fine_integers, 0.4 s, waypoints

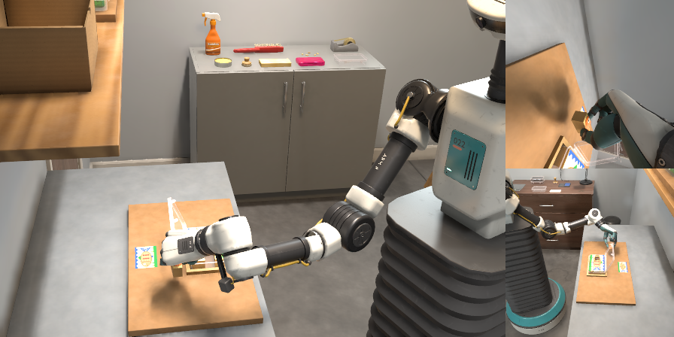R 579 -348 87, -22 -64 -73, 94 -35 2, 10, tips 15 29 124, 15 64 125, 6 44 67, -10 41 59, -22 40 54. Base. Camera 1057 676 952, -49 -73 -48, -84 54 4
57900,-34758,8710,21230,14595,-8154,1018,1509,2906,12411,1534,6401,12524,639,4446,6686,-997,4102,5932,-2165,4041,5399,0,0,0

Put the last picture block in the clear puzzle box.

50154,-35753,9710,21085,14725,-8207,0,1527,3551,12250,1616,5759,12368,634,4447,6670,-1007,4125,5913,-2125,4040,5382,-73,0,-1
